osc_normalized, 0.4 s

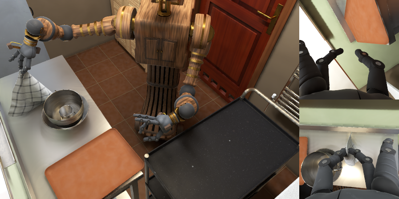R 526 -648 323, 47 -37 -80, -61 -79 1, 0, tips 0 -14 146, 23 90 140, 0 4 148, -23 88 140. L 696 15 175, 55 -78 -30, 27 51 -82, 30, tips 0 25 145, 23 -103 129, 0 -23 146, -23 -103 129. Camera 1288 154 1180, -62 -12 -77, -19 98 0

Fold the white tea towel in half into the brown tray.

[0.120, 0.180, 0.538, -0.200, -0.304, 0.123, 1.00, 0.000, 0.015, -0.007, 0.000, -0.020, 0.021, 0.000, -0.029, -0.020, 0.000, -0.038, 0.020, 0.004, -0.017, 0.084, 0.032, -0.381, -0.169, 0.52, 0.000, 0.000, 0.000, 0.000, 0.000, 0.000, 0.000, 0.000, 0.000, 0.000, 0.000, 0.000]
